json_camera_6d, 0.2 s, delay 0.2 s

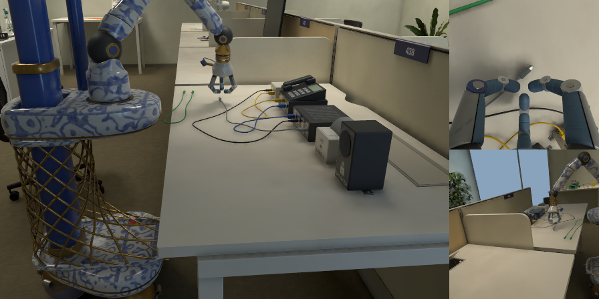R -11 -246 1686, -3 77 63, 83 -33 44, 16, tips 0 -16 132, 14 8 133, -14 8 133. Base. Camera 1195, 0 -93 -37
{"arm": {"position": [-0.011, -0.246, 1.686], "rotation": [-0.552, -0.538, 0.637, 0.833, -0.332, 0.442], "gripper": 0.016, "thumb": [0.000, -0.016, 0.132], "index": [0.014, 0.008, 0.133], "middle": [-0.014, 0.008, 0.133]}, "base": [0.000, 0.000, 0.000]}

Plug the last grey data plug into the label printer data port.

{"arm": {"position": [-0.010, -0.238, 1.697], "rotation": [-0.498, -0.474, 0.726, 0.867, -0.276, 0.415], "gripper": 0.007, "thumb": [0.000, -0.012, 0.130], "index": [0.008, 0.005, 0.130], "middle": [-0.008, 0.004, 0.130]}, "base": [0.000, 0.000, 0.000]}
